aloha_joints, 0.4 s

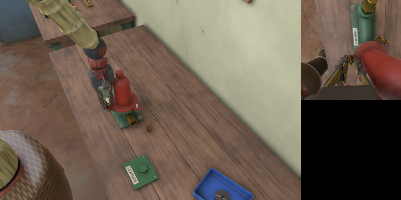R joints -7 12 42 100 0 27 -60, 506 58 119, -1 0 -100, 92 -39 0, 20. Torso joints 356. Camera 100 -603 902, 49 48 -72, 67 -74 -3
[-0.117, 0.202, 0.724, 1.738, 0.004, 0.478, -1.056, 0.15, 0.356]

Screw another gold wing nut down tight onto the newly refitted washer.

[-0.117, 0.204, 0.729, 1.739, 0.004, 0.468, -1.052, 0.15, 0.356]
